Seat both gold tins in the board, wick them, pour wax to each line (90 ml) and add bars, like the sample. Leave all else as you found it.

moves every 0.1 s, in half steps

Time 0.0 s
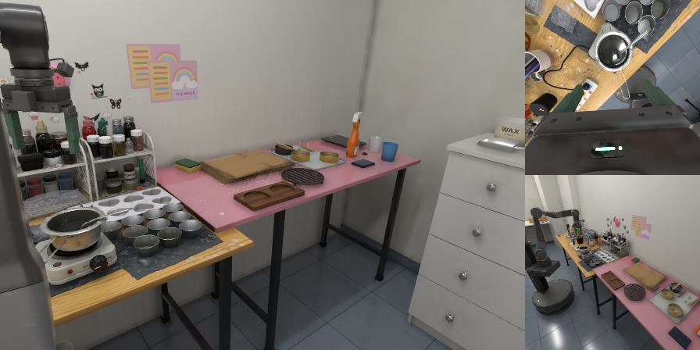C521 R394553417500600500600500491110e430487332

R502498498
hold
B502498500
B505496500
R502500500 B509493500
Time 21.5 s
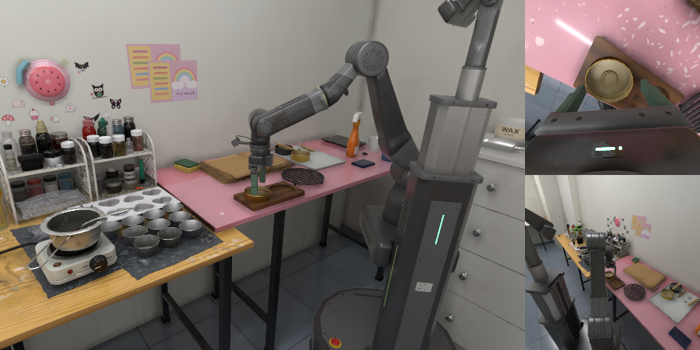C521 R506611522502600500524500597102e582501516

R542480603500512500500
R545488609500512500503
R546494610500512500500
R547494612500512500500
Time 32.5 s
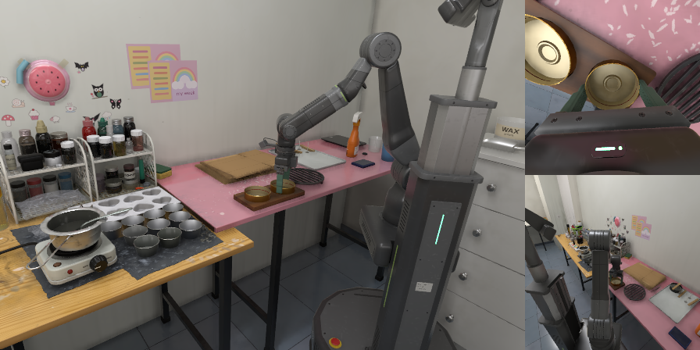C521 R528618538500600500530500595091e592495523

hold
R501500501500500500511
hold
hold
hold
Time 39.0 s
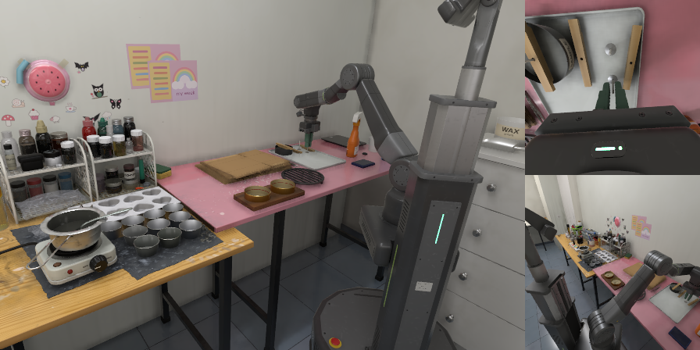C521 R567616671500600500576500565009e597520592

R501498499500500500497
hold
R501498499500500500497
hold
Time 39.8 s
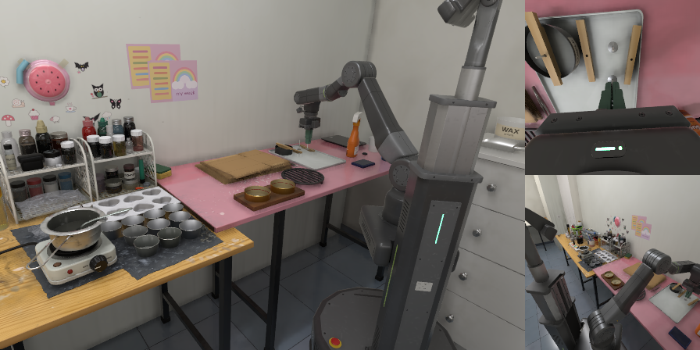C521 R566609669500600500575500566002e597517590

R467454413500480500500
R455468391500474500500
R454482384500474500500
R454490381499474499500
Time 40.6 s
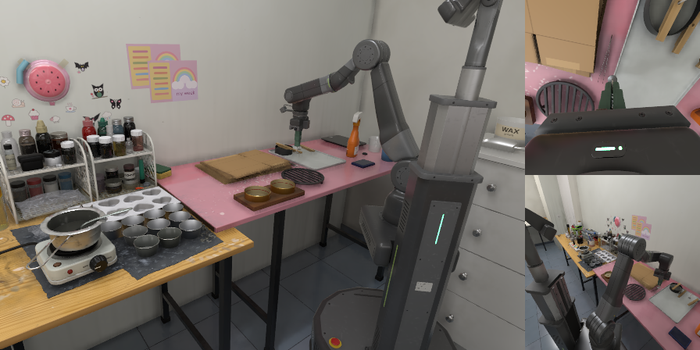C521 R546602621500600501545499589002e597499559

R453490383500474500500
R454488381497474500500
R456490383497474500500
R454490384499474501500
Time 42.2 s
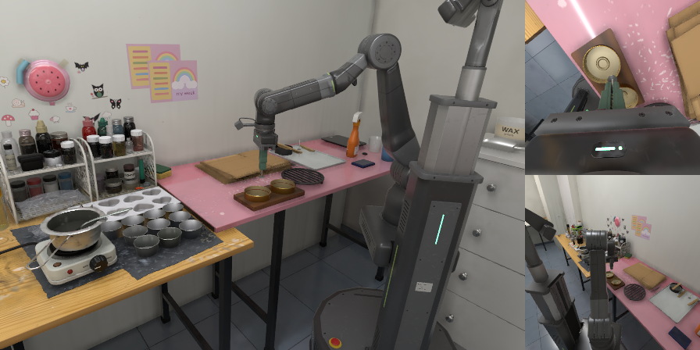C521 R507597524500600500472500596002e590496518

R482520454
R490520471500500500500
R495516486
R497510494
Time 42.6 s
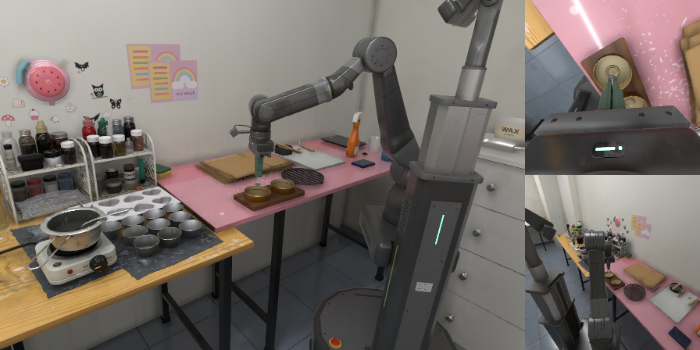C521 R504601519500600500471500596002e586498515

R500504497
hold
hold
R503500503
hold
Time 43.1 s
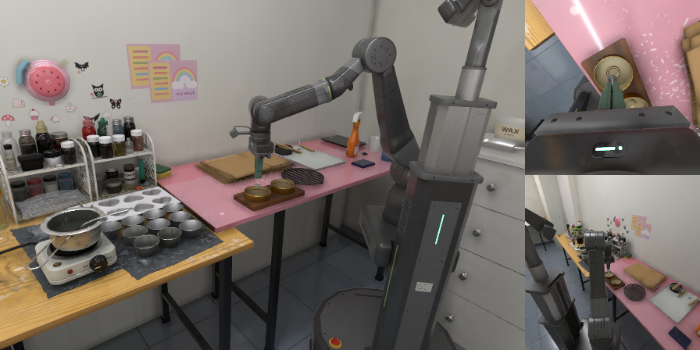C521 R504602518500600500471500596002e586499515

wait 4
R501498504
hold
hold
hold
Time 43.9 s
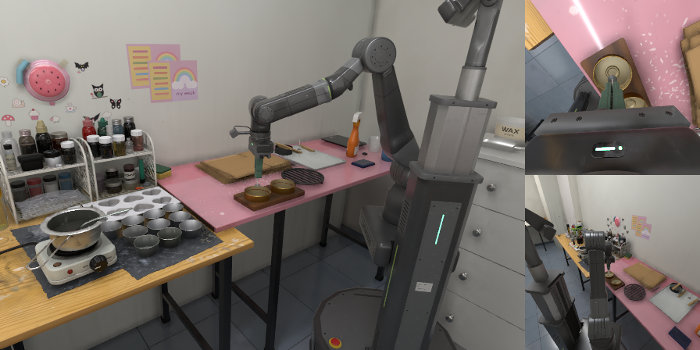C521 R504602519500600500471500596002e586499515

R503510503
R503522503
R503532503
R503538503
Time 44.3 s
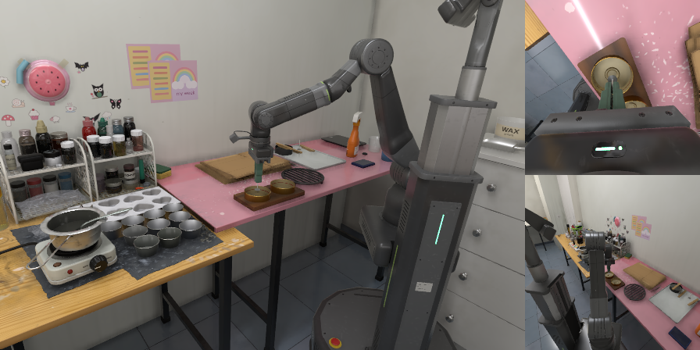C521 R504607519500600500471500596002e584500515

R503538503
R501532501
R501522501
R501514501
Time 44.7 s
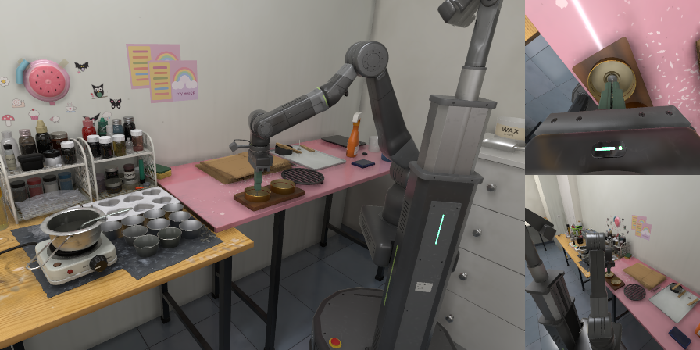C521 R504613519500600500471500596002e581502515

R504508502
hold
hold
R501502501
hold
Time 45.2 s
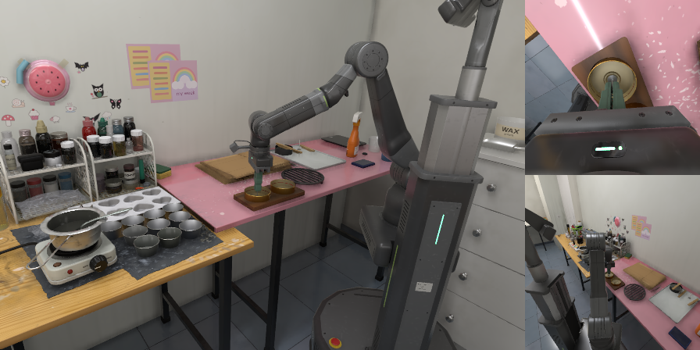C521 R504614519500600500471500596002e580502515

hold
R501498501
hold
hold
hold
R501500501500500500523
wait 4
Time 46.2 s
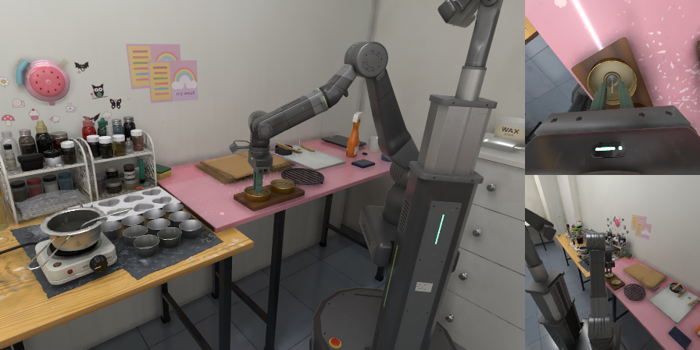C521 R504614519500600500471500596025e580502515

hold
hold
R503498500
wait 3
R501476501
R503450506
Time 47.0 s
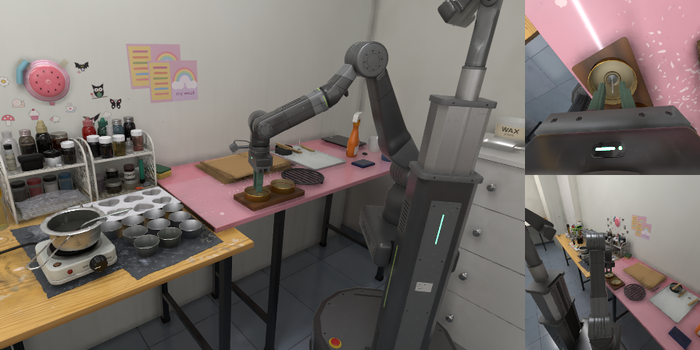C521 R504612519500600500471500596025e581502515

R508428520499502501500
R516424543500506500503
R526448577500514500500
R536482606500518500500
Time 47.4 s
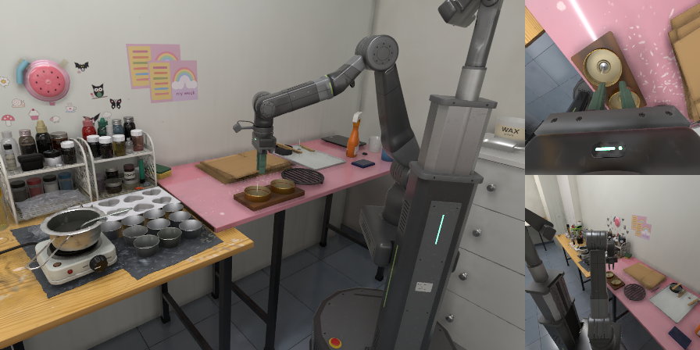C521 R507598528500600500476500597025e589497519

R540502622500520500500
R540504622500520500500
R539504620500520500500
R542504620501520499500
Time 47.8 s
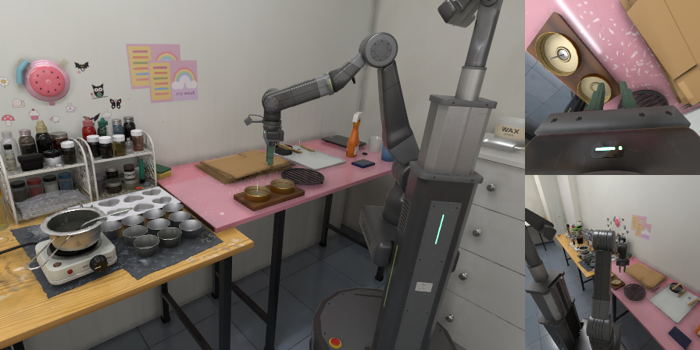C521 R515599554500600499491501600028e592495529

R542504620501520499500
R540502622501520499503
R539502620501520501500
R539504620501520501505
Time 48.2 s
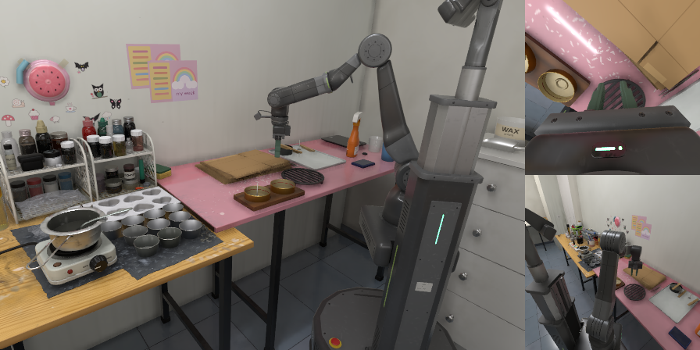C521 R524600580500600500506500600028e593496539

R540504619501520499500
R540504619501520499500
R540502619501520499500
R539502620500520500500
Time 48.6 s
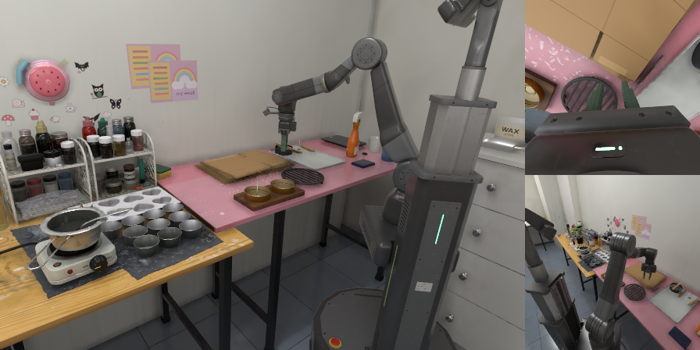C521 R532601605500600500520500598033e593499551

R539502620501520501500
R540504619503520500503
R540502619501520499500
R540504619501520499504
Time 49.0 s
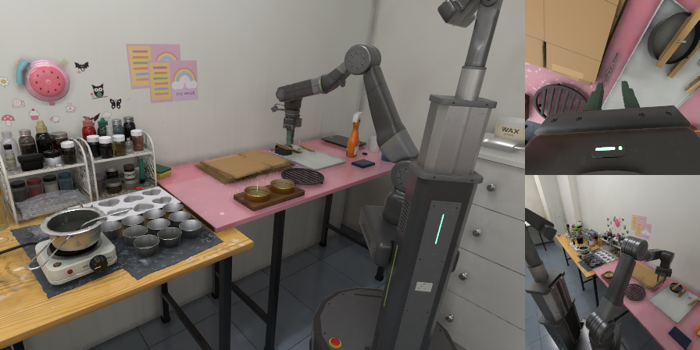C521 R540602631500600500535500594033e591504565

R540504619501520501500
R539502617501520501506
R540502619501520499500
R540502616501520499500
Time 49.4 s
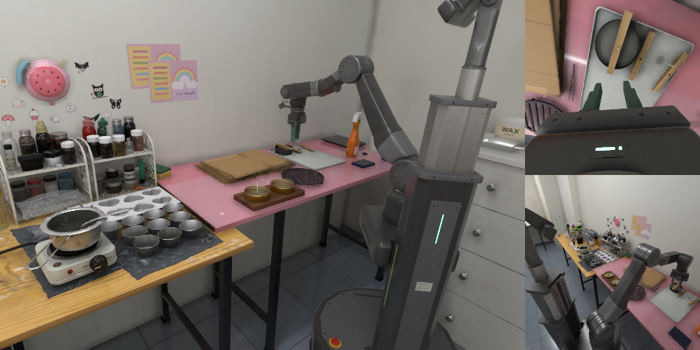C521 R548603657500600500549500587039e591514581

R535502604501518501500
R533500590501516501500
R526500572501512499500
R519500556501510499500
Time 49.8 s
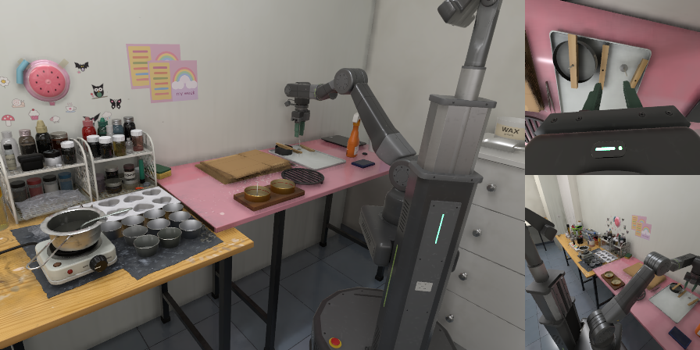C521 R555603677501600500559500581039e591526594

R514500539
R512498527501504501500
R505498514501504501500
R503498506
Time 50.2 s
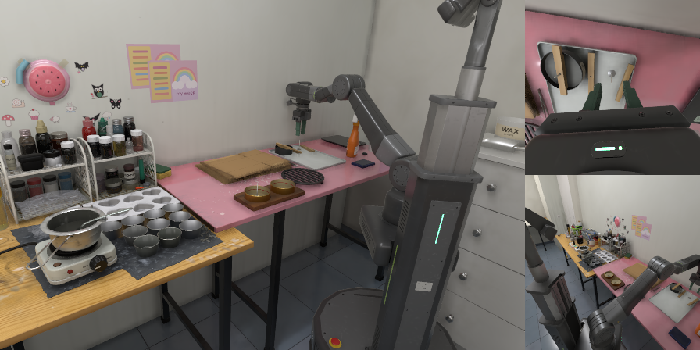C521 R557604684500600500561500579039e591531599

hold
R503498500
hold
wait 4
R500498494
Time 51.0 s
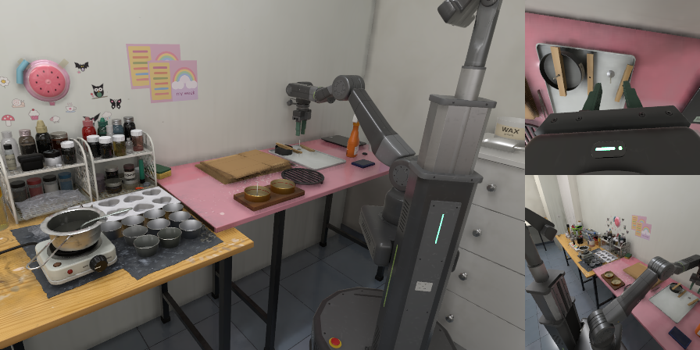C521 R557604685500600500562500579039e591531599

hold
R502496496
hold
hold
hold
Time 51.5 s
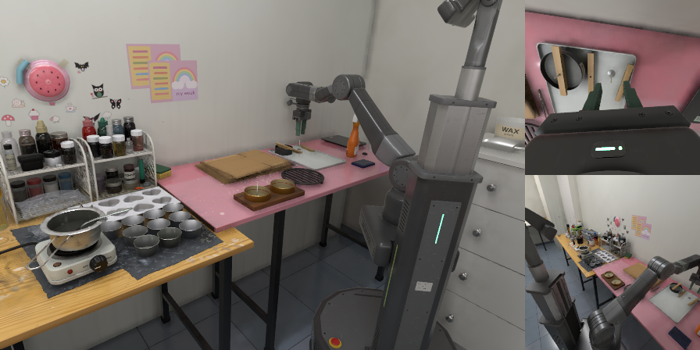C521 R557604684500600500562500579039e591531599

R502510496500500500494
R502522493
R502534493
R502538493
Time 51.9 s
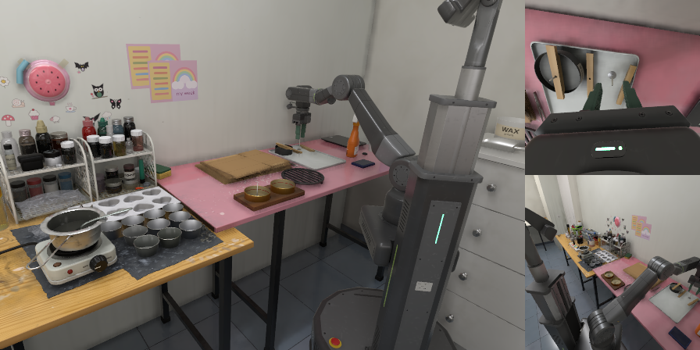C521 R557609683500600500562500579033e591531599

R502538496
R501530499500500500494
R501520499
R501510499500500500495
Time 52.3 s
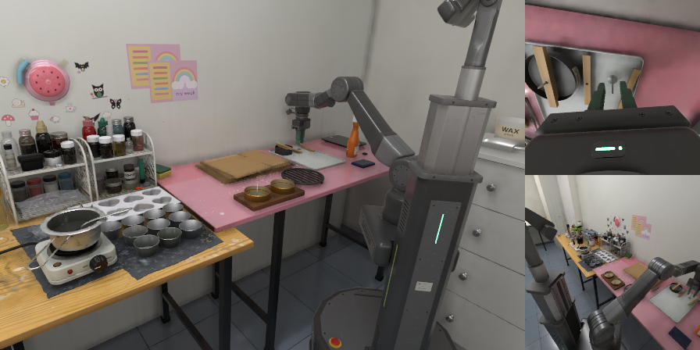C521 R557615683500600500562500579022e590533600

hold
hold
R503498497500500500494
hold
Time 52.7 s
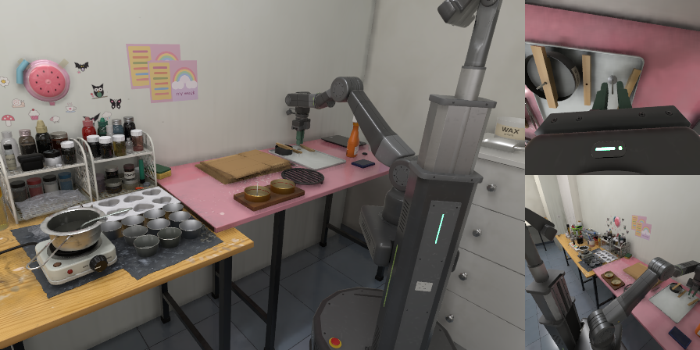C521 R557616683501600500562500579016e590533600

R501498499500500500494
hold
R500498497501500501497
hold
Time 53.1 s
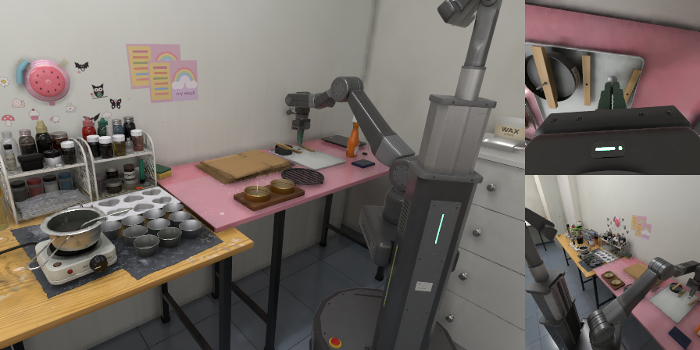C521 R557616683500600500562500578003e590533600

R501496499500500500497
R501498499
hold
R503498497500500500504
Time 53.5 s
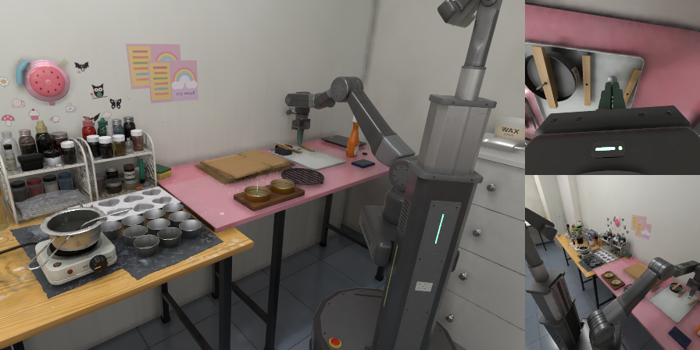C521 R557616683500600500562500579002e590533600

hold
hold
hold
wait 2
R500474497
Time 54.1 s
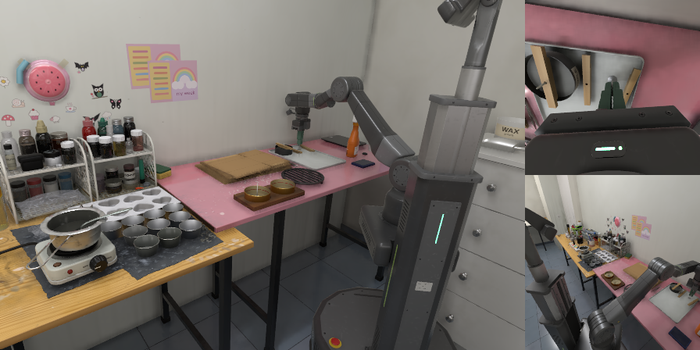C521 R557616683501600500562500579002e590533600

R499446490
R494424467501496501500
R489422442500490500500
R484442410500482500500
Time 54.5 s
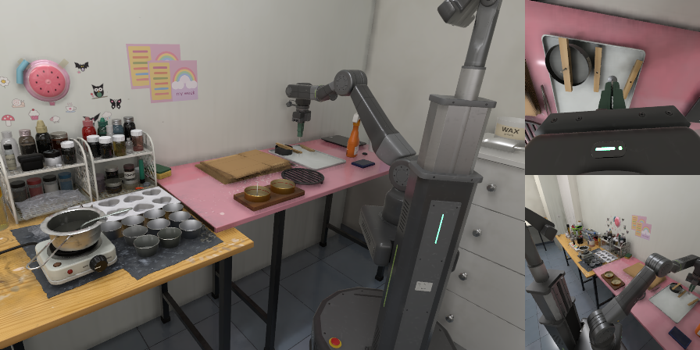C521 R556602677500600500559500581002e592524593

R479470388500478500500
R477490376500476500500
R477498376499476499500
R477502376499476499500
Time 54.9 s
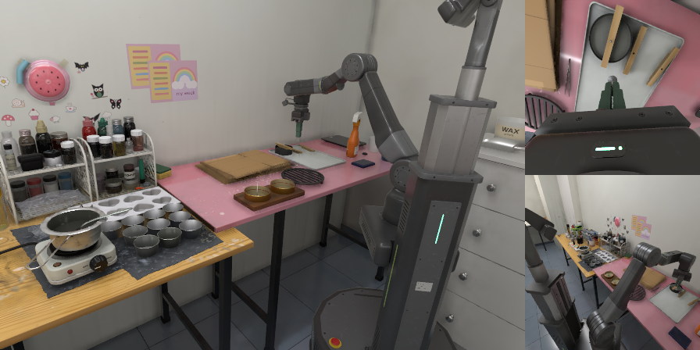C521 R551599652501600500545499590002e594509576

R477500376499476501500
R477500376499476501500
R477500376500476500500
R476502375500476500500
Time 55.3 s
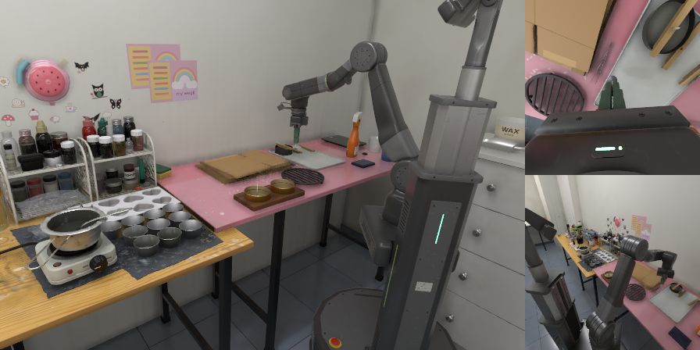C521 R546600626500600501528499596002e597500560

R476500375499476501500
R475500378497478500500
R475502378499478499500
R477502376500476500500
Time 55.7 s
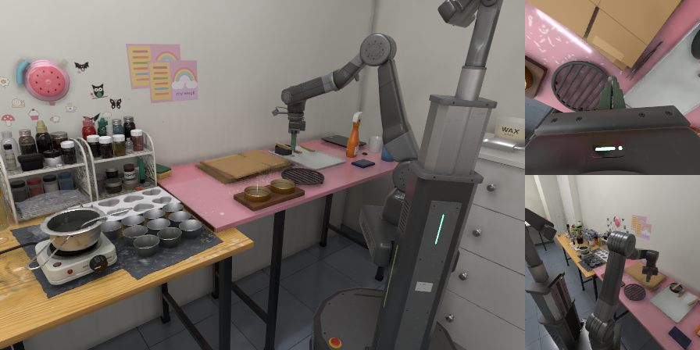C521 R540600599501600500511499599002e599494546

R477502376499476501500
R477500379499476501500
R477502379499476501500
R477502376499476501500
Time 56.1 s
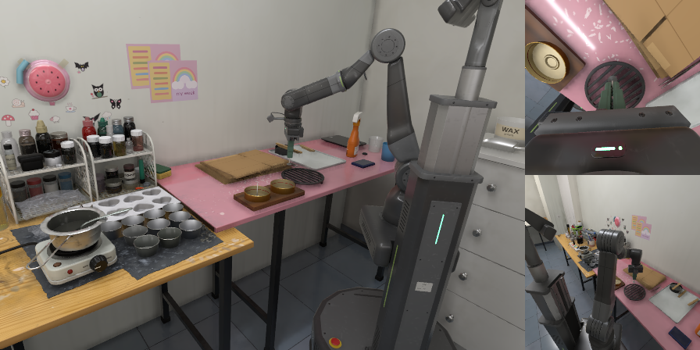C521 R535601573500600501493499600002e602491535

R477502379497478500500
R478500392497480500500
R480502406499482501500
R485502423499486501500
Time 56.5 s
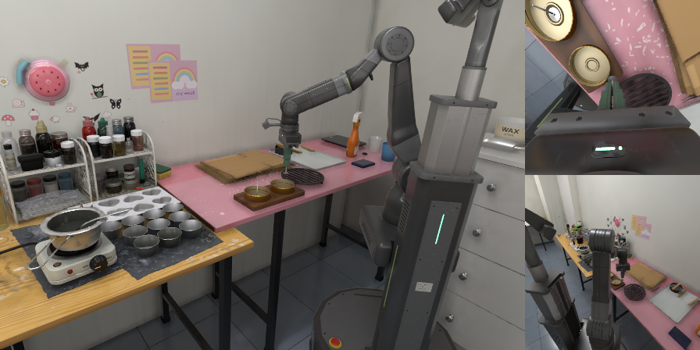C521 R530601549500600500478500597002e603490527

R489500439500488500500
R491500459500492500500
R494500473499494501500
R499500484
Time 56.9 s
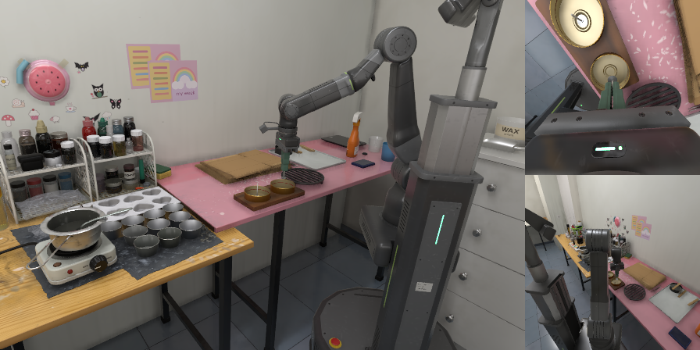C521 R528602539500600500471500596002e603491523

R500498492499498499500
hold
R500500500500500500500
hold
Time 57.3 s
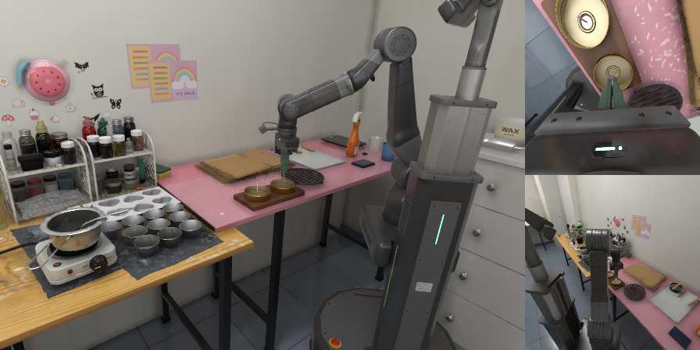C521 R528602538500600500470500595002e602491523

hold
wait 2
R503498503
R504500504
hold
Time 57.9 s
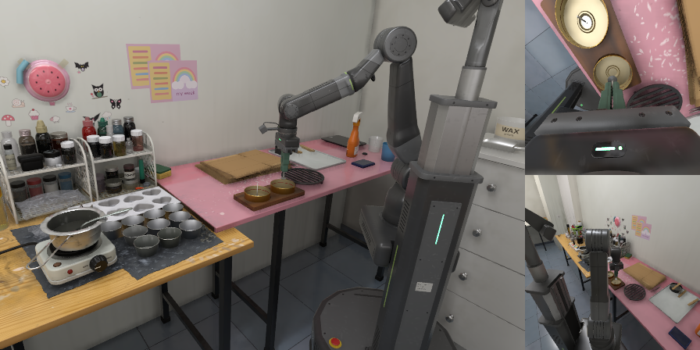C521 R528602538500600500470500595002e603491523

R501500501
hold
R501498501
hold
R501504501
